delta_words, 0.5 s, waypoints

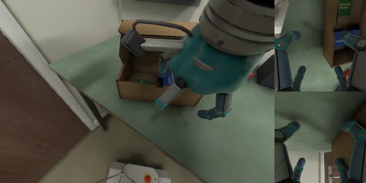R 111 215 377, -66 75 7, -60 -47 -64, 99, tips 0 -56 123, 57 0 123, 0 56 123, -56 0 123. L 87 148 134, 4 95 31, -60 -22 77, 95, tips 0 54 123, 54 0 123, 0 -54 123, -54 0 123. Base. Head 8 48. Camera 1060, 0 74 67, 100 0 0

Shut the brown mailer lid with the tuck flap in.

R open 1t500500500i500500500m500501500r500500500 L left 27 up 95 near 8 tipnear 14 tipleft 2 open 1t500500500i500500500m500500500r500500500 B500500500 E500500
